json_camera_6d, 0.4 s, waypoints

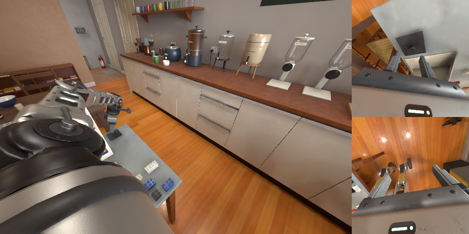R 348 318 113, 0 79 61, 71 43 -56, 110. L -403 69 747, -33 80 51, 25 59 -76, 48. Base. Head 45 38. Camera 581, 0 -79 -61
{"right": {"position": [0.348, 0.318, 0.113], "rotation": [0.707, -0.434, 0.558, 0.707, 0.435, -0.558], "gripper": 0.110}, "left": {"position": [-0.403, 0.069, 0.747], "rotation": [0.912, 0.121, 0.393, 0.251, 0.593, -0.765], "gripper": 0.048}, "base": [0.000, 0.000, 0.000], "head": [0.786, 0.662]}

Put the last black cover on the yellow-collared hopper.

{"right": {"position": [0.347, 0.318, 0.113], "rotation": [0.708, -0.434, 0.558, 0.707, 0.435, -0.558], "gripper": 0.110}, "left": {"position": [-0.409, 0.103, 0.768], "rotation": [0.910, 0.112, 0.400, 0.259, 0.598, -0.759], "gripper": 0.048}, "base": [0.000, 0.000, 0.000], "head": [0.785, 0.662]}
